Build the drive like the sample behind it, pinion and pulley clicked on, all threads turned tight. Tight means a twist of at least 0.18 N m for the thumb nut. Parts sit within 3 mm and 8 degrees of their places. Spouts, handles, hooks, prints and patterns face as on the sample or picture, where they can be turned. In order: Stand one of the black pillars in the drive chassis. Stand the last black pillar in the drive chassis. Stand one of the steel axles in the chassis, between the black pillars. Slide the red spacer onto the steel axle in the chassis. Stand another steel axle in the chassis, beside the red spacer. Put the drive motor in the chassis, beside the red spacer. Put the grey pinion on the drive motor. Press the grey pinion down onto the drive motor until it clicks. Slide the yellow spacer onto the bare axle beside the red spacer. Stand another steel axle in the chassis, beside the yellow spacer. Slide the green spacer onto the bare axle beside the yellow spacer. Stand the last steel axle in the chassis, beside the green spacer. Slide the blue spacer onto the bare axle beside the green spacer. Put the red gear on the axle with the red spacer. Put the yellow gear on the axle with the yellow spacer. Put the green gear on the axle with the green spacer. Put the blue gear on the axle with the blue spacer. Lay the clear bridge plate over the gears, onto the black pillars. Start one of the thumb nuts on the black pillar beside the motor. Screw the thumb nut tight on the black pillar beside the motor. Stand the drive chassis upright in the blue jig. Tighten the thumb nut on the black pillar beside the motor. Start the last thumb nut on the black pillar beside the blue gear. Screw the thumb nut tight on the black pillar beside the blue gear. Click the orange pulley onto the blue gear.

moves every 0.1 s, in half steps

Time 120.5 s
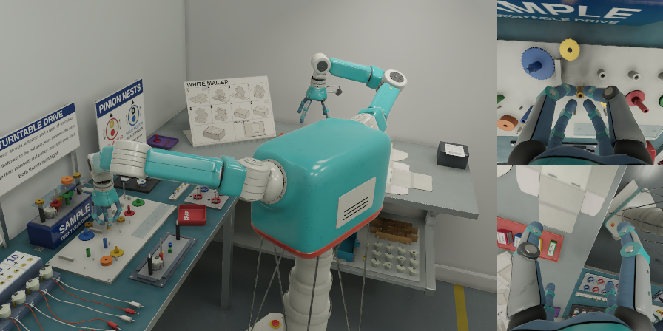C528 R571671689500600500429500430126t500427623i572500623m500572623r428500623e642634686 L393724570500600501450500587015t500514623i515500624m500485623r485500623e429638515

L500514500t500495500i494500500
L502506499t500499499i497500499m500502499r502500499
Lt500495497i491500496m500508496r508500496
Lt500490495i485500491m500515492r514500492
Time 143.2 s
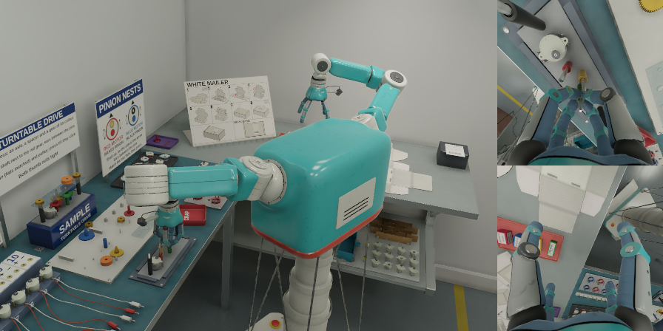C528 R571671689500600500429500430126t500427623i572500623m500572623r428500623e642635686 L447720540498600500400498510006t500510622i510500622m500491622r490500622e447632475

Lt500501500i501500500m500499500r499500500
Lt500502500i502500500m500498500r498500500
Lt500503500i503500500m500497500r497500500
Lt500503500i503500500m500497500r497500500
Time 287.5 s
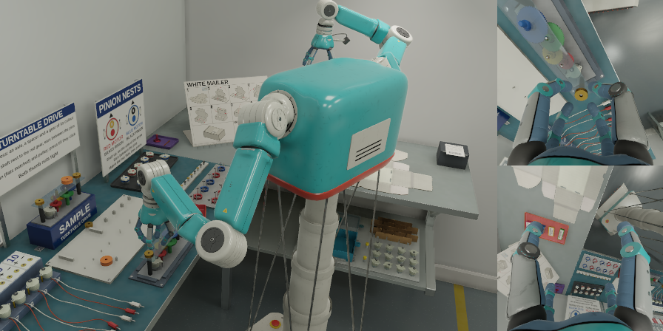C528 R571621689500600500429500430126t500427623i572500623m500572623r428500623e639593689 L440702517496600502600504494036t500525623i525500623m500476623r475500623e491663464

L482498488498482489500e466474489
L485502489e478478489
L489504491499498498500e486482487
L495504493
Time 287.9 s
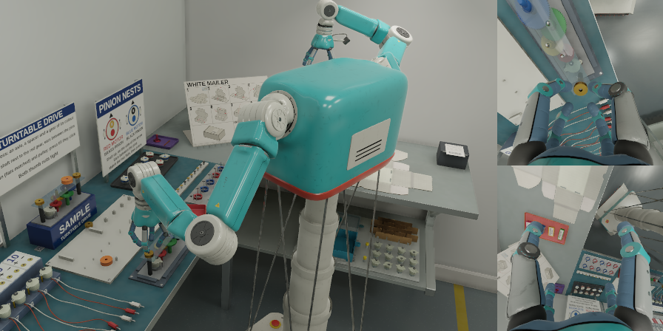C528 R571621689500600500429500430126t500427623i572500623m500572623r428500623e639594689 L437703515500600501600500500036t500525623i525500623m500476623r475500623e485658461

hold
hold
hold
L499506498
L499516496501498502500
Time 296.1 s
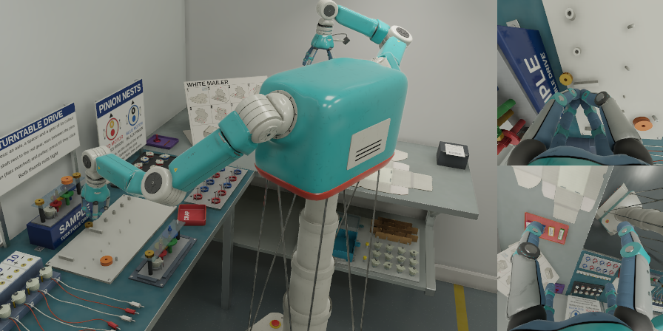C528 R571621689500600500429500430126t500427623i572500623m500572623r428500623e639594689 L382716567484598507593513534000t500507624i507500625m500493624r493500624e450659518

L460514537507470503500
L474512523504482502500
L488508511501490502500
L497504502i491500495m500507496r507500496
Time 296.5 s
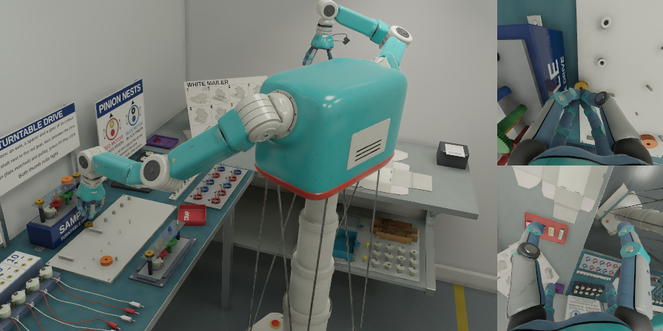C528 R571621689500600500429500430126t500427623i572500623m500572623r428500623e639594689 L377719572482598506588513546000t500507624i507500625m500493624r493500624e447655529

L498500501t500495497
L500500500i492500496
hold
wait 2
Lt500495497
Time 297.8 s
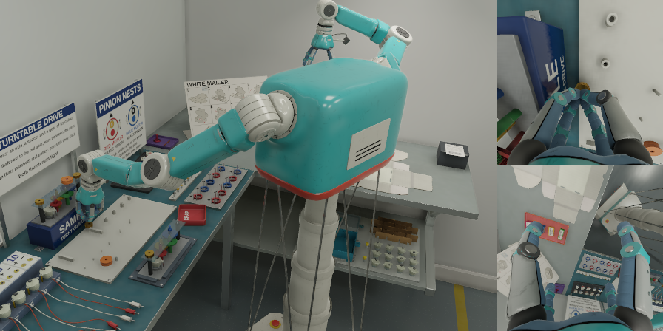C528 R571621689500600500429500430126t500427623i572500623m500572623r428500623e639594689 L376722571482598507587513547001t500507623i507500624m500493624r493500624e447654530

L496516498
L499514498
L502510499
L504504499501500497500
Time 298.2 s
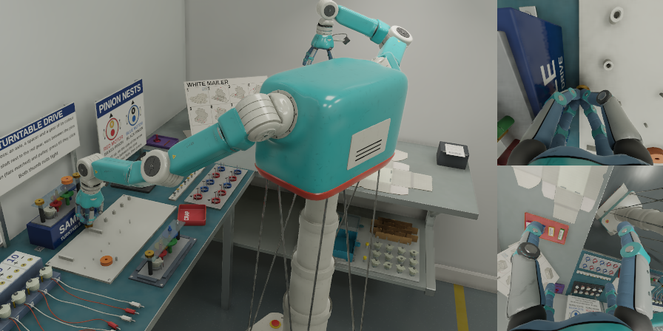C528 R572621689500600500429500430126t500427623i572500623m500572623r428500623e639594689 L376725571482598507587513547001t500507623i507500624m500492623r493500623e447653532

L510504500497500492500t500490494i485500490m500515491r514500491
L514504503494500485500t500484490i476500483m500523484r522500485
L518502502492500478500t500482488i474500480m500526481r524500482
L517502500495500482500t500482489i472500483m500525482r524500483
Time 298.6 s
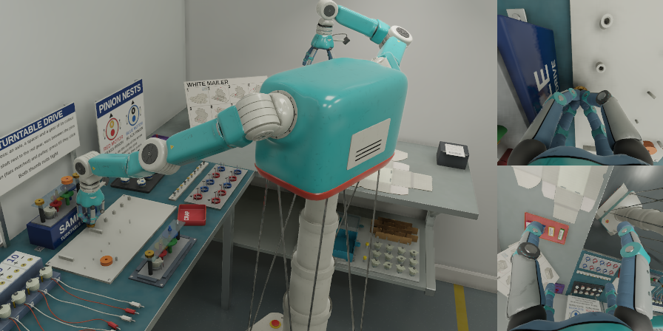C528 R571621689500600500429500430126t500427623i572500623m500572623r428500623e639594689 L379725572493600504588505547000t500506622i505500623m500494623r494500623e444647539

L517500500496500488500i470500484
L521502502i474500481r524500483
L528506502499500496500t500482489i474500479
L529506500i473500478m500525483r525500483
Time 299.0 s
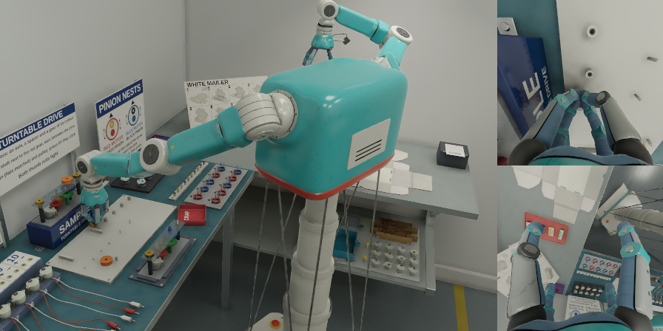C528 R571621689500600500429500430126t500427623i572500623m500572623r428500623e639594689 L383725573497600503588501547000t500506623i505500625m500494623r494500623e445648540

L523502499i473500479r524500483
L513498501t500485490i477500483m500521486r521500486
Lt500492495i487500491m500512493r511500493
Lt500496497i493500495m500505497r505500497
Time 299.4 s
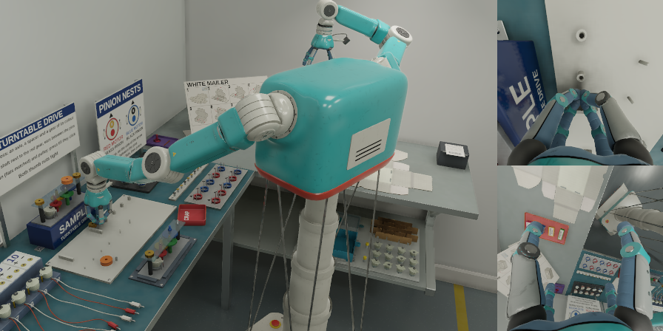C528 R571621689500600500429500430126t500427623i572500623m500572623r428500623e639594689 L385726573497600503588501547000t500506623i506500625m500494623r494500623e447652536

Lr505500497
L502494499t500496497i493500496
L502486499
L502478499i493500496m500506497r505500497
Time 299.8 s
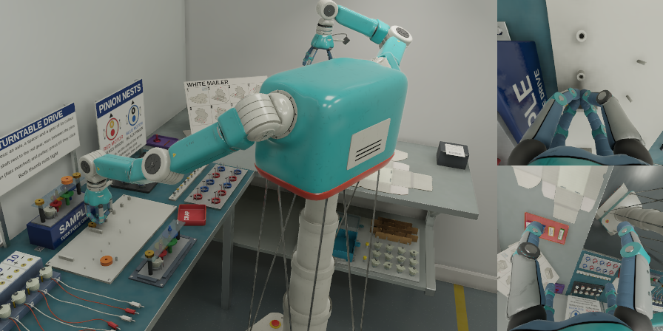C528 R571621689500600500429500430126t500427623i572500623m500572623r428500623e639594689 L385724573497600503588501547001t500507623i507500625m500493623r493500623e447653535

L502468499t500501499i499500498m500500498r499500499
L502464499t500512500i511500499m500489500r489500500
L502480499498500501500t500518500i519500499m500481500r482500500
L502498499t500517500i518500500r483500500
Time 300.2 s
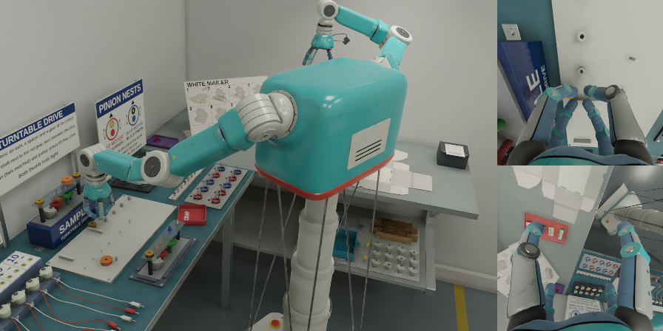C528 R571621689500600500429500430126t500427623i572500623m500572623r428500623e639594689 L385720573497600502588502547025t500520623i517500623m500482623r482500623e447653532

L503506501t500510500
L500502500t500503500i506500500m500495500
Li502500500r498500500
hold
hold
Lt500499500i499500500m500501500r501500500
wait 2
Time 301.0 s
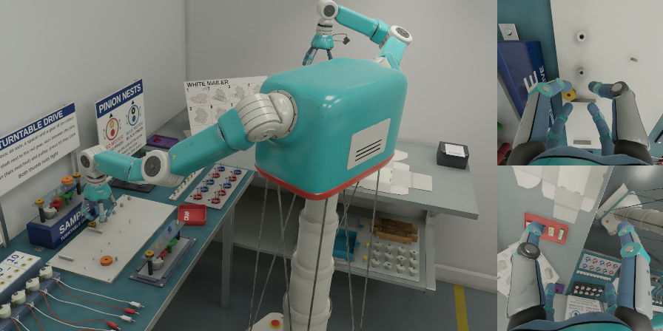C528 R571621689500600500429500430126t500427623i572500623m500572623r428500623e639594689 L385720573497600502588502547037t500525623i525500624m500475623r475500623e447653533

L496500498t500496500i494500500m500505500r505500500
L492502496t500496500
L489502495501500497500t500495500i494500499m500505500r505500500
L488502494t500495500i494500499m500505500r505500500
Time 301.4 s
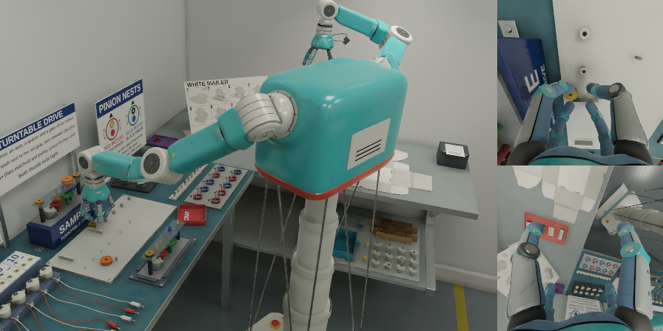C528 R571621689500600500429500430126t500427623i572500623m500572623r428500623e639594689 L384721572497600502588501547029t500521623i520500624m500479623r479500623e446651535

L487502495t500496500i494500500m500505500r505500500
L488502494t500496500i495500500m500505500r505500500
L489502495t500496500i495500500m500505500r505500500
L489502495t500496500i494500500m500505500r505500500
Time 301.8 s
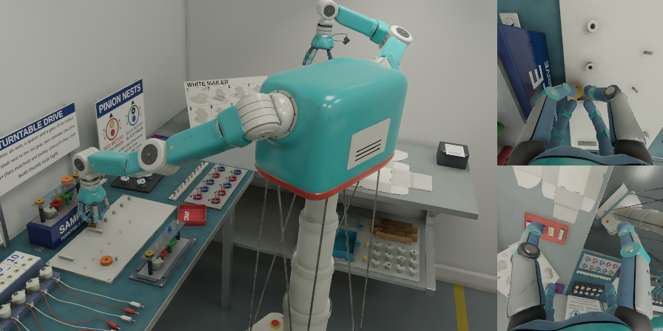C528 R571621689500600500429500430126t500427623i572500623m500572623r428500623e639594689 L381722571498600503588501547019t500516623i514500623m500484623r484500623e444646539

L492502496t500496500i495500500m500505500r505500500
Lt500495500i495500500m500506500r505500500e490452541
L499498498t500495500i494500500m500506500r505500500
Lt500495500i494500500m500506500r506500500e496484515
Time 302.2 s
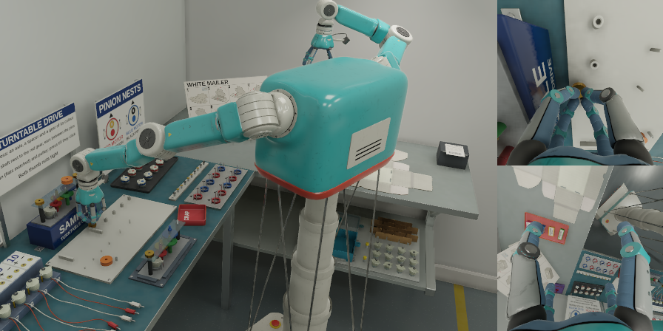C528 R571621689500600500429500430126t500427623i572500623m500572623r428500623e639593689 L379723571498600503588501547007t500511623i509500624m500490624r489500623e442638546

Lt500495500i494500499m500506499r506500499
Lt500495500i495500499m500506499r506500499
Lt500494500
R502500499 Lt500496498i492500496m500508496r507500497e497488509
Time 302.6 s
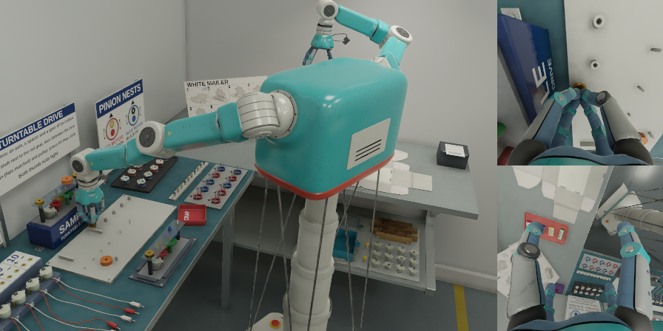C528 R571621689500600500429500430126t500427623i572500623m500572623r428500623e639593689 L379723571498600502588501547002t500508625i507500625m500492625r492500624e441638546

R502502499 Lt500494497i490500495m500510495r509500496e495480518
R502504499 Lt500494496m500510495e494484516
R502504499 Lr509500496e496494508
Le497500502
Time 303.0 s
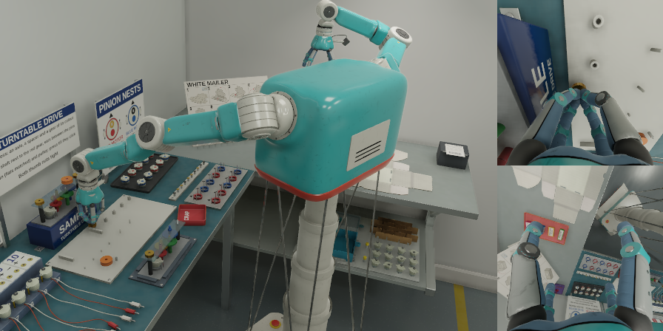C528 R571622689500600500429500430126t500427623i572500623m500572623r428500623e639595689 L380723571498600502589501547001t500507624i506500625m500493625r493500624e441635549

L501498497500500500500e499504498
Le499504498
hold
Lt500495497
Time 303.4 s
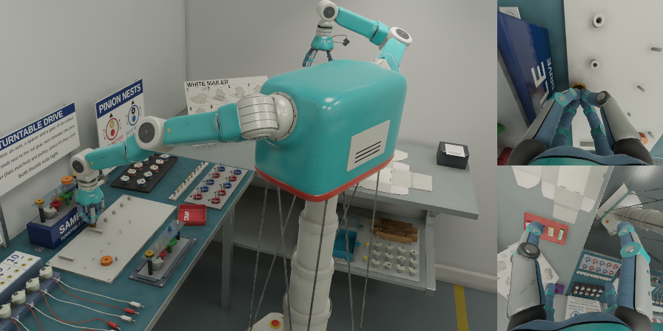C528 R571622689500600500429500430126t500427623i572500623m500572623r428500623e639595689 L379723571498600502589501547001t500507624i506500625m500493625r493500625e441635549

Li491500495
L500498500
L498500501501500502500m500509495
L500502500i492500495
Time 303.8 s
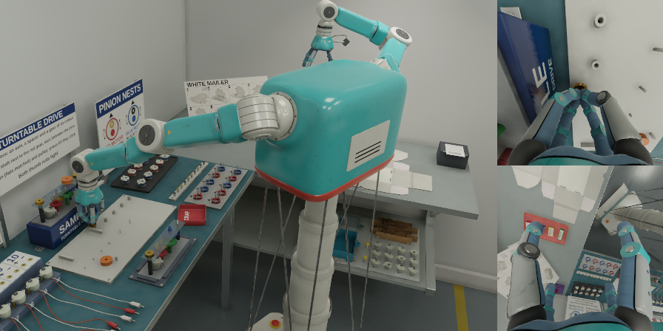C528 R571622689500600500429500430126t500427623i572500623m500572623r428500623e639595689 L379724571497600503589501547001t500507624i506500624m500493625r493500625e441636548

L501500502501500502500
L503502501
L502502499t500495497i492500496m500508496r508500496
L502504499
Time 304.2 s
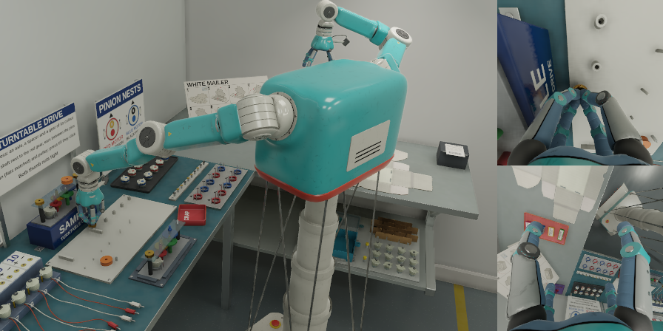C528 R571622689500600500429500430126t500427623i572500623m500572623r428500623e639595689 L379725571497600503589501547001t500507624i507500624m500493625r493500624e441638547

L503504501e509532477
L507504503i492500496r507500496e514544468
L514504503e515550465
L518504505499500498500r507500496
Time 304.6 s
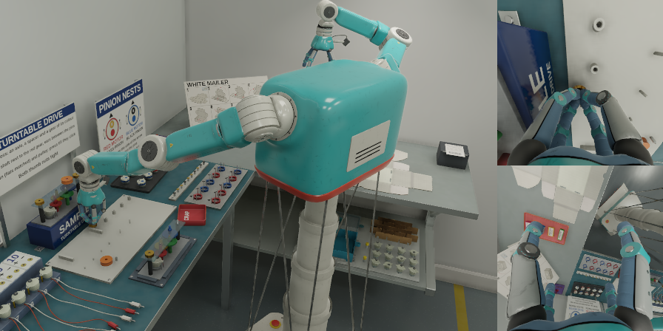C528 R571622689500600500429500430126t500427623i572500623m500572623r428500623e639595689 L380725572496600503588502547001t500507624i507500624m500493624r493500624e443646542

L522504504498500497500i493500496
L522504504498500494500t500496497i492500496r507500496
L522504504499500491500i490500498
L519504504499500491500m500507495
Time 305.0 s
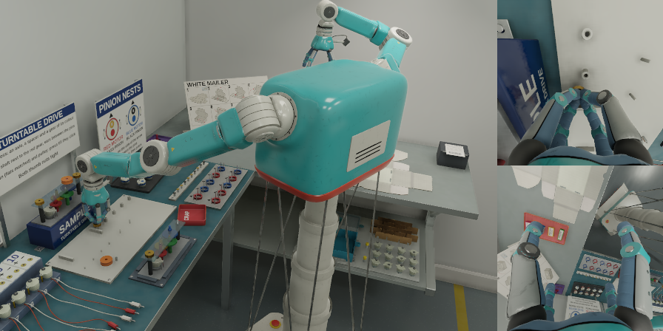C528 R571622689500600500429500430126t500427623i572500623m500572623r428500623e639595689 L384725573500600502589499546002t500508623i506500625m500493625r493500624e445649540

L518504502497500492500i491500498m500507496
L514506500i495500494
Li495500494
hold
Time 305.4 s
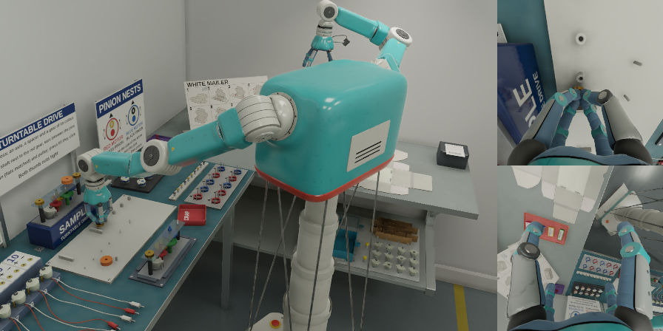C528 R571622689500600500429500430126t500427623i572500623m500572623r428500623e639595689 L385725574502600501589498546002t500508623i506500624m500492624r493500624e445649541

Lm500507496
Lt500496498i494500496r506500496
L503494498
L503482498i494500497
L501466497t500501499i500500498m500501498r501500498
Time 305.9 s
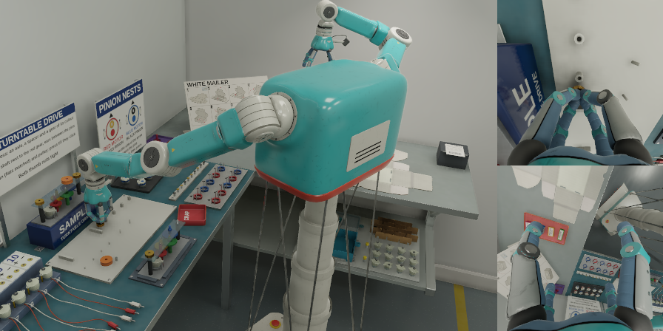C528 R571622689500600500429500430126t500427623i572500623m500572623r428500623e639595689 L386724574503600500589497546002t500508623i506500623m500492624r493500623e445650539

L501458497t500511500i512500500m500489500r489500500
L499472498t500518500i520500500m500481500r481500500
L501496497t500517500i519500500m500482500
L501506497t500510500
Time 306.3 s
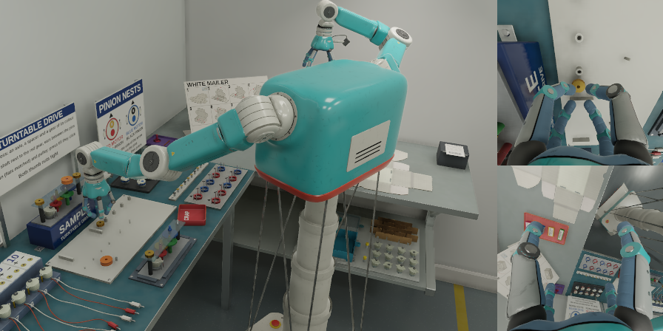C528 R571622689500600500429500430126t500427623i572500623m500572623r428500623e639595689 L385719573503600500588497547031t500523623i521500623m500479623r480500623e445651537

L500504500t500503500i506500500m500495500
Li502500500r498500500
hold
Li499500500
Lt500499500m500501500
hold
Li499500500r501500500
